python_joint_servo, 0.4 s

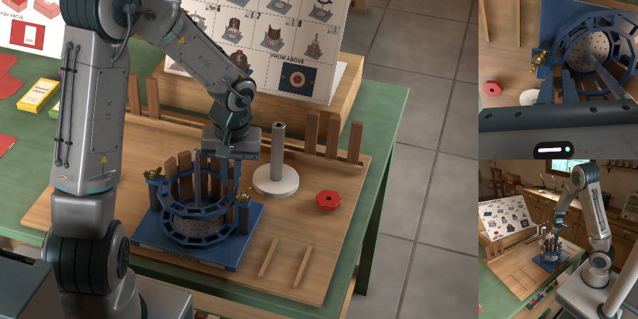R joints -12 22 -31 126 19 37 -48, 439 -100 155, 0 0 -100, -26 97 0, 11. Torso joints 546. Base. Camera -614 -482 1186, 71 25 -66, 33 -94 1
arm.servo_j([-0.211, 0.378, -0.545, 2.199, 0.335, 0.640, -0.837])
arm.gripper.move(0.011)
torso.move(0.546)
base.move(0.000, 0.000, 0.000)

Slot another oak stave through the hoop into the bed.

arm.servo_j([-0.214, 0.374, -0.547, 2.199, 0.332, 0.643, -0.834])
arm.gripper.move(0.026)
